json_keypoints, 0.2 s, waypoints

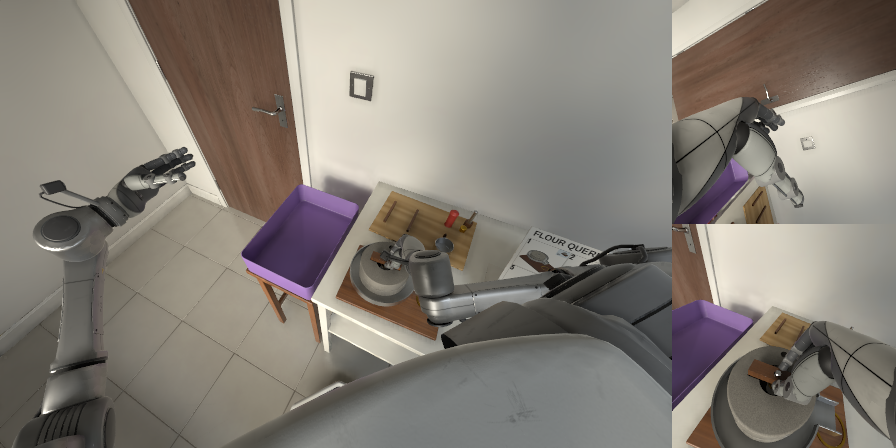R 404 -327 164, 27 23 -94, 66 -75 0, 8, tips 16 33 134, 17 65 135, 7 49 68, -11 47 60. L 675 95 445, 0 -99 17, -96 5 29, 104, tips 9 10 133, 25 -112 135, 7 -113 135, -11 -113 131. Camera 122 -32 815, 56 -25 -79, -41 -91 0
{"right": {"points": [372.0, -354.2, 275.9, 395.0, -316.1, 163.6, 413.4, -337.1, 163.7], "thumb": [15.7, 32.8, 133.8], "index": [16.8, 65.2, 135.2], "middle": [7.1, 48.7, 67.9], "ring": [-10.9, 47.0, 60.1]}, "left": {"points": [675.9, 213.2, 424.7, 616.2, 98.3, 463.0, 734.5, 91.6, 427.6], "thumb": [8.8, 9.9, 133.1], "index": [24.9, -112.5, 134.8], "middle": [6.5, -112.5, 135.3], "ring": [-11.3, -113.2, 131.3]}}

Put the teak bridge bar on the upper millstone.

{"right": {"points": [372.8, -354.0, 272.0, 398.1, -318.6, 159.7, 411.2, -333.6, 159.7], "thumb": [15.7, 51.7, 127.7], "index": [19.8, 46.7, 128.5], "middle": [7.0, 48.2, 68.3], "ring": [-10.9, 46.4, 60.5]}, "left": {"points": [676.2, 213.6, 424.4, 616.5, 98.8, 462.8, 734.8, 92.1, 427.4]}}
